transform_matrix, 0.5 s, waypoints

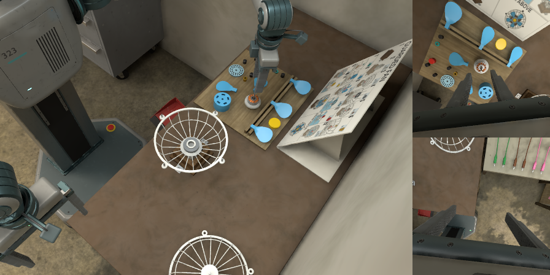R 508 -268 237, 0 0 -100, 0 -100 0, 128. L 565 425 134, 0 0 -100, 65 -76 0, 48. Base. Camera 841 -210 952, -29 40 -87, 78 63 3
right matrix: 1.000 0.000 -0.003 0.508 0.000 -1.000 -0.002 -0.268 -0.003 0.002 -1.000 0.237; gripper: 0.128
left matrix: 0.763 0.647 0.001 0.565 0.647 -0.763 -0.002 0.425 -0.001 0.002 -1.000 0.134; gripper: 0.048
base: 0.000 0.000 0.000

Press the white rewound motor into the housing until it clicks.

right matrix: 1.000 0.000 -0.002 0.508 0.000 -1.000 -0.001 -0.268 -0.002 0.001 -1.000 0.237
left matrix: 0.763 0.647 0.001 0.565 0.647 -0.763 -0.002 0.423 -0.001 0.002 -1.000 0.078
